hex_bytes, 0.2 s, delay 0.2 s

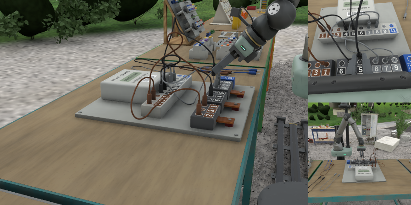R 187 246 944, -65 71 26, 35 -2 94, 12. Base. Camera 1170, 0 35 94, 100 1 0

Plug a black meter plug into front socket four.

7C97FE839800800800FFF800800800
